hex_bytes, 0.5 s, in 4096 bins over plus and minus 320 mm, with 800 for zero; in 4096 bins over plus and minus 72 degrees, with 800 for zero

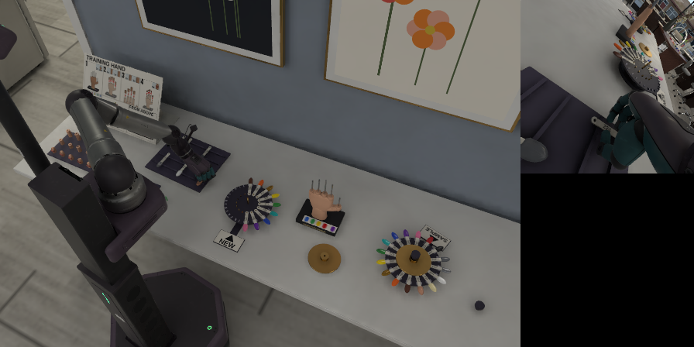R -290 1488 1197, -1 100 -1, 87 0 -50, 6, tips 18 32 106, 18 62 108, 6 43 74, -10 40 66, -22 39 59. Base. Camera 1501, -3 78 63, 100 4 0

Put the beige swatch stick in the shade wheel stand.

800800800800800800FFF8008208008077D3802800800800800800800800800800800800800
